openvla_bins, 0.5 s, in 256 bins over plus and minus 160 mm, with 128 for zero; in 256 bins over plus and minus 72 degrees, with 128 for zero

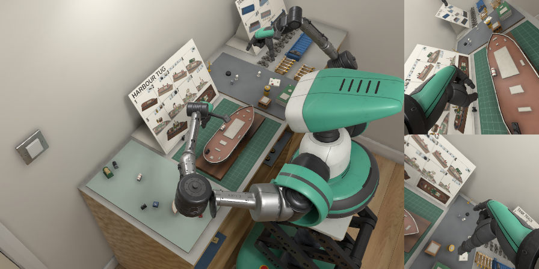R 242 -339 1439, -1 64 77, -83 -43 34, 72, tips 15 -12 123, 15 105 124, 6 44 74, -9 40 66, -21 39 60. L 11 -45 1381, -9 58 81, -28 76 -58, 3, tips 15 -34 124, 16 -60 126, 6 -44 72, -10 -41 62, -21 -40 56. Base. Camera 1155, 0 -64 -77

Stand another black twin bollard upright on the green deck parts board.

128 128 128 128 128 128 190 128 128 128 128 128 128 128 128 128 128 128 128 128 128 128 82 154 167 132 103 155 40 128 128 128 128 128 128 128 128 128 128 128 131 128 128 130 128 128 128
